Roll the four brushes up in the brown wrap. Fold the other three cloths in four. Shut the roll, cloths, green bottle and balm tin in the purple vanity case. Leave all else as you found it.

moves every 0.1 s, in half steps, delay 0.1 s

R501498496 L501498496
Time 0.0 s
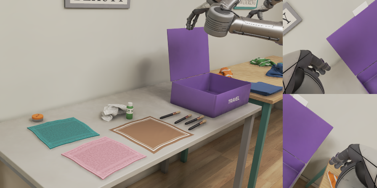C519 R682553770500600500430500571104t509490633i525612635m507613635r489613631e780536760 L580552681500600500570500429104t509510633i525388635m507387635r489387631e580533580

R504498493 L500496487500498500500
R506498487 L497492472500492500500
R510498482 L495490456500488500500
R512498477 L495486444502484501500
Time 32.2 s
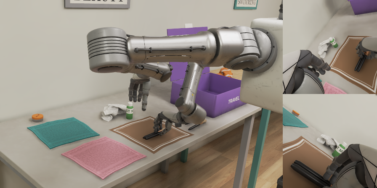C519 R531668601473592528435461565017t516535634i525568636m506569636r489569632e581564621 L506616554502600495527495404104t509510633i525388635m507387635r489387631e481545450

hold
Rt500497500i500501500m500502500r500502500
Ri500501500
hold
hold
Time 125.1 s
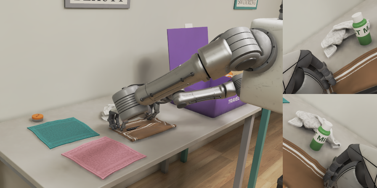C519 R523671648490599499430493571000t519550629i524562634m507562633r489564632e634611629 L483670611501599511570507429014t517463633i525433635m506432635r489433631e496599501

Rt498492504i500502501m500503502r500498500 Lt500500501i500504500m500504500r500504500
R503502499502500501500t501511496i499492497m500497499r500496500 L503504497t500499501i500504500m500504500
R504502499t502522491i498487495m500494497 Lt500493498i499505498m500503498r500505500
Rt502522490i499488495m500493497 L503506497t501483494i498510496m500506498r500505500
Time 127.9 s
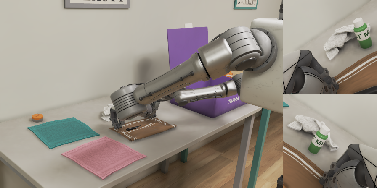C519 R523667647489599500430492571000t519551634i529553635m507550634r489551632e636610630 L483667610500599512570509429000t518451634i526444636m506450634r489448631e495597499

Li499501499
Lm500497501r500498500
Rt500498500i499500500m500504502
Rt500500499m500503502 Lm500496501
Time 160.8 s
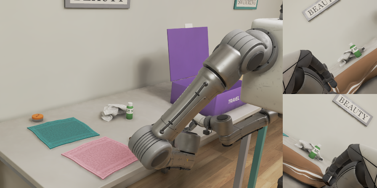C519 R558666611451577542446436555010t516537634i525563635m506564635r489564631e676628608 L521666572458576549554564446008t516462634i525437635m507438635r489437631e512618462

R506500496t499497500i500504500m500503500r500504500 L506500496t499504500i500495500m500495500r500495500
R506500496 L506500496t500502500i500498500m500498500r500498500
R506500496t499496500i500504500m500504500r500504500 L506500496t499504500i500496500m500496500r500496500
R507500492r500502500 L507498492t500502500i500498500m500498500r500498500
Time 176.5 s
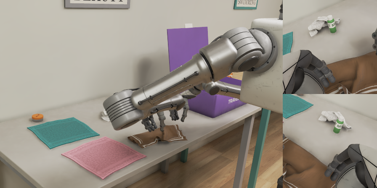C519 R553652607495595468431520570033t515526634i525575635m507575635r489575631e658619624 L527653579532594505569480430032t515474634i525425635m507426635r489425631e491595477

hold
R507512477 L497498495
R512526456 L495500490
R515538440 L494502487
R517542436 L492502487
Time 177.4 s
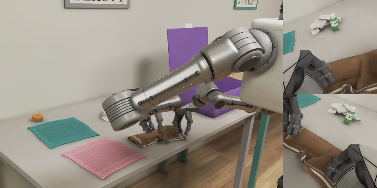C519 R557664590495595468431520570033t515526634i525575635m507575635r489575631e662628611 L524654576532594505569480430032t515474634i525425635m507426635r489425631e491595473

R506520496 L503504499
R505514497e505498504 L503504499
R508508501 L507506504
R513500506 L513508511
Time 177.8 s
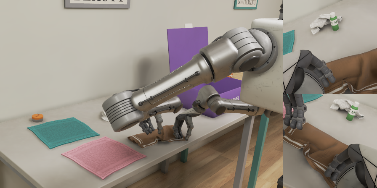C519 R557668589495595468431520570033t515526634i525575635m507575635r489575631e663628611 L524656576532594505569480430032t515474634i525425635m507426635r489425631e491595474

R519498513 L522510518e507512525
R526498517 L526512523e509516530
R529500520 L529514526e512520533
R527498519 L532514525
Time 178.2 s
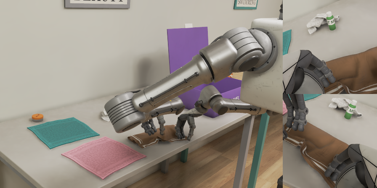C519 R561668592495595468431520570033t515526634i525575635m507575635r489575631e669626613 L528658581533594505569480430032t515474634i525425635m507426635r489425631e493599479

R524498518 L530514524
R519500513 L525516521
R514500509 L518518514
R509498505 L514518509
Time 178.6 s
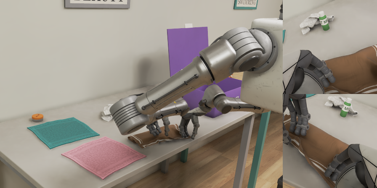C519 R566669596495595468431520570033t515526634i525575635m507575635r489575631e673625614 L534662585532594505569480430032t515474634i525425635m507426635r489425631e497603485

R508498502 L510520508
R506498502 L510520508
R506500502 L509518505
R504500501 L508512502
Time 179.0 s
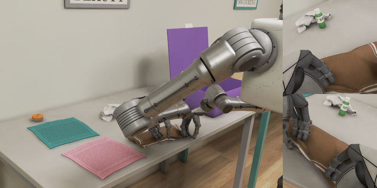C519 R567668597495595468431520570033t515526634i525575635m507575635r489575631e674624614 L536666587532594505569480430032t515474634i525425635m507426635r489425631e499606486

L504506499
hold
hold
Lm499499500
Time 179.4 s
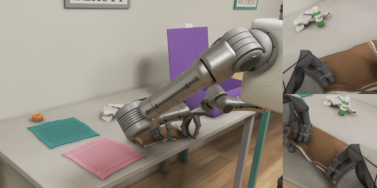C519 R567669597495595468431520570033t515526634i525575635m507575635r489575631e674624614 L537668588532594505569480430032t515474634i525425635m507426635r489425631e500607486

L501498498500502500500
Rr499501501 L500498500500506500500
L499498502500512500500
L499498504500520500500e482476511
L499496504499524502500
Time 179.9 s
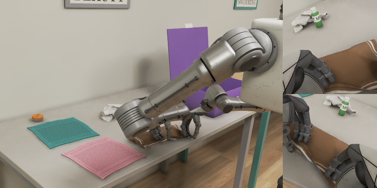C519 R567668597495595468431520570033t515526634i525575635m507575635r488575631e674624614 L536668588533594503564480426032t515474634i525425635m506425635r489425631e498604487

Rr500502500 L501496504499528502500m501499501
L501496503499528502500
L502496501499528502500
L504496501499528502500
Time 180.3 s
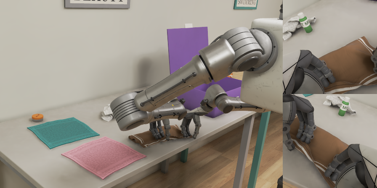C519 R567669597495595468431520570033t515526634i525575635m507575635r488575631e674624614 L536667588531595496549481415032t515474634i525425635m507425636r489425631e494599489

L504498499499530502500
L504500499499532504500m500501499
L506502496499534504500
L508502496499532504500e482466524
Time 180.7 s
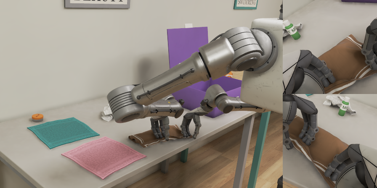C519 R567668597495595468431520570033t515526634i525575635m507575635r489575631e674624614 L537668588527596489529481406032t515474634i525425635m507425635r489425631e491593493

L510502495499528504500
Rr500502501 L510500495499524502500
L511500493500516500500
L509498492500508500500
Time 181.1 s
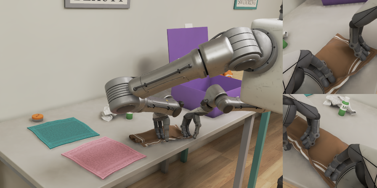C519 R567668597495595468431520570033t515526634i525575635m507575635r489575631e674625614 L538668587522596483510481402032t515474634i525425635m507425635r489425631e489589496

L509498490
L509498490
L509500490
L504500493
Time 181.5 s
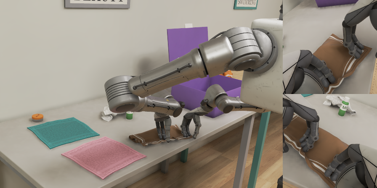C519 R567668597495595468431520570033t515526634i525575635m507575635r489575631e674625614 L540668585522596483508481402032t515474634i525425635m507425635r489425631e489589495

Rr500503500 L496498492
L489498490
L482498486500502500500
L478498482
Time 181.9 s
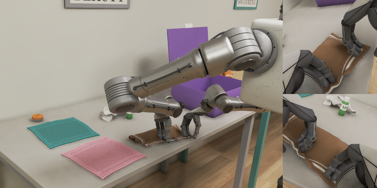C519 R567669597495595468431520570033t515526634i525575635m507575635r489576631e674625614 L538668584522596483508481402032t515474634i525425635m507425635r489425631e488588493

Rr500502501 L475498481
L475500481
L478500484
L481498487
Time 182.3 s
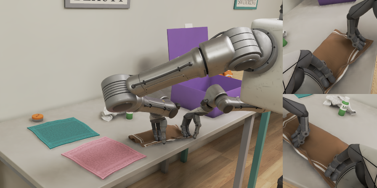C519 R567668597495595468431520570033t515526634i525575635m507575635r489576631e674625614 L533668580522596483507481402032t515474634i525425635m507425635r489425631e486586488

L490498492
Rr500501501
hold
hold
L492492498500492500500
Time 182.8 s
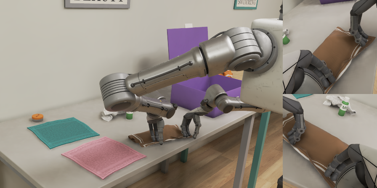C519 R567668597495595468431520570033t515526634i525575635m507575635r489576632e674625614 L531668579522596483507481402032t515474634i525425635m507425635r489425631e486585487

L482486492500484500500
L477484488501480498500
L473486487501478496500
L471492486501476496500
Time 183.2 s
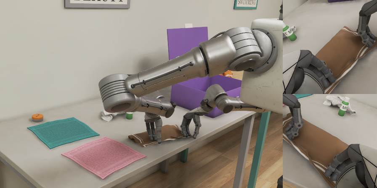C519 R567668597495595468431520570033t515526634i525575635m507575635r489575632e674625614 L527666578524596485518481404032t515474634i525425635m507425635r489425631e485585482

L471496484501474498500e500500473
L471500484501474498500e502502473
Rr500502500 L471500484501476498500e505506472
L478502484501482498500
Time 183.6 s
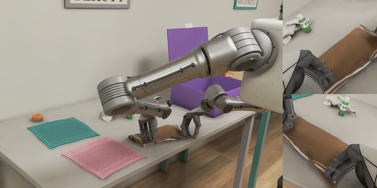C519 R567668597495595468431520570033t515526634i525575635m507575635r489575632e674624614 L521665575529595491535481408032t515474634i525425635m507425635r489425631e486586476

L485502489501486498500
Rr500501500 L492506493
L497510497
L501512498
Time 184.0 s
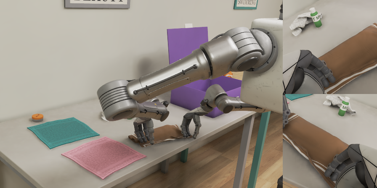C519 R567668597495595468431520570033t515526634i525575635m507575635r489576631e674624614 L518666573531595493542480412032t515474634i525425635m507425635r489425631e487587473

L503510499
L504506495
L508502490
L512500483
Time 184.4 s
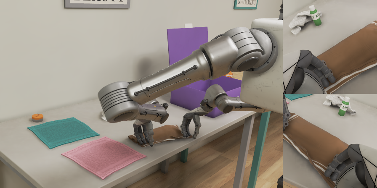C519 R567668597495595468431520570033t515526634i525575635m507575635r489576631e674624614 L518668573531595493542480412032t515474634i525425635m507425635r489425631e487588472

L516500478
L519500475
L519500475
L518500478
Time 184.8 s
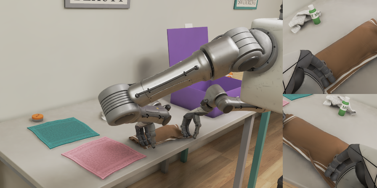C519 R567668597495595468431520570033t515526634i525575635m507575635r489576631e674624614 L521668568530595494543481412032t515474634i525425635m507425635r489425631e488589468

Rr500500501 L514500483
L510500489r499499501
hold
hold
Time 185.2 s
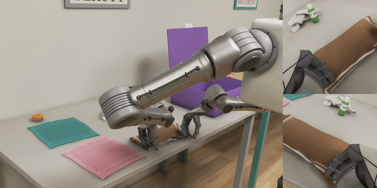C519 R567668597495595468431520570033t515526634i525575635m507575635r489575632e674624614 L523668565530595494542481412032t515474634i525425635m507425635r488425631e489589466

hold
R500486500t500499500i500501500m500501500r500502500 L499490497
R500474500t500498500i500502500m500502500r500503500 L499480497
R499464502t500497500i500503500m500503500r500503500 L497470497
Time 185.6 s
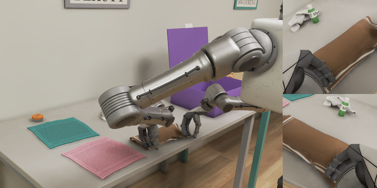C519 R567666597495595468431520570034t514525634i525575635m507576635r489577632e674624615 L522667565530595493542480412032t515474634i525425635m507425635r488424632e488588466

R497464501t500499500m500501500r500501500 L497468495r501501499
R493470502t500497500i500504500m500503500r500503500 L492472491e487472494
R482476503502500501500t500499500i500502500m500501500r500501500 L489478488502502501500e489472490
R467480504506500500500t499495500i500504500m500505500r500504500 L480480483504504501500
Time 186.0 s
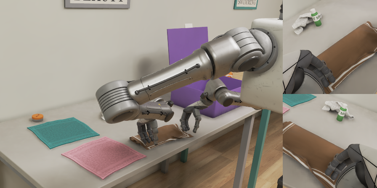C519 R565660598494595469431519570040t514523634i525579635m507579636r489580632e671623617 L521661564530595494542481411032t515474634i525425635m507425635r489425631e486583464

R454484504511498499500t500498500i500501500m500501500r500501500 L473482479504506499500
R442484504515498501500t499496500i500504500m500504500r500504500e429498511 L468484477504508499500
R435486506515498501500t500499500i500501500m500501500r500501500e422494508 L466484476506508502500
R433488506515498501500t499496500i500504500m500504500r500504500e421494504 L466486476506508502500
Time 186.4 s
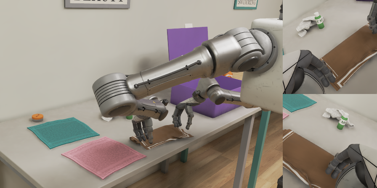C519 R553657600495597477430513571047t513519634i525583635m507582636r489583632e657623619 L514658559529595496538484409032t515474634i525425635m507425635r489425631e484576457

R436490504515498501500t500499500i500501500m500501500r500501500 L469488477506510500500
R444492505515500501500t499496500i500504501m500504500r500504500 L476492482506508500500
R449494507513500500500t500499500i500501501m500501500r500501500 L481494487504506501500
R456502507510500501500t499496500i500504500m499504500r500504500 L485498493502506501500
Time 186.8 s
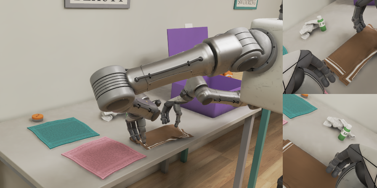C519 R540656601496599487430507571054t513516634i525586636m507586636r489586632e643622618 L508656555529596498532488406032t515474634i525425635m507425635r489425631e484570453

R460510508510500501500t500499500i500500499m499501500r500501500 L490498497502506501500
R464516507510500501500t499496500i500504500m500504500r500504500 L493498496502504501500
R467518506508500501500t500499500i500501500m500501500r500501500 L495498496502504501500
R473516504506500502500t499496500i500504500m500504500r500504500 L497498497502504501500
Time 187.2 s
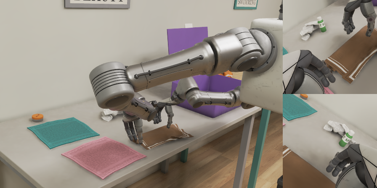C519 R532659603496600493430502571059t512513634i525589636m506589636r489589632e635621616 L505656555529596498529490405032t515474634i525425635m507425635r489425631e484568452

R482514505506500502500t499493500i500506500m500506500r500506500
R491508503i500506500m500506500r500506500
Re494494506
hold
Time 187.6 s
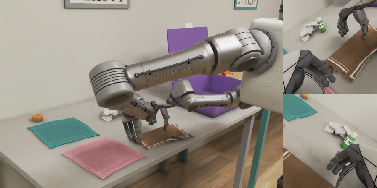C519 R529661604496600496430500571072t511507634i525595636m506595636r488595632e633621616 L505656554529596498528490404032t515474634i525425635m507425635r489425631e483568452

L502498501
R503498499i500501500m500501500r500501500
R505508497500504500500
R505520497500508500500
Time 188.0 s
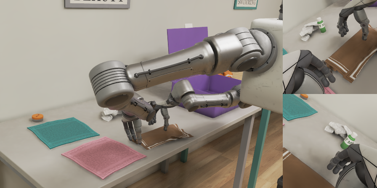C519 R529662604496600496431500572073t511507634i525595636m506595636r488596632e633621616 L505656555529596498528490404032t515474634i525425635m507425635r489425631e483568452

R505526497500510500500
R505528497500508500500
R504524499
R504520499
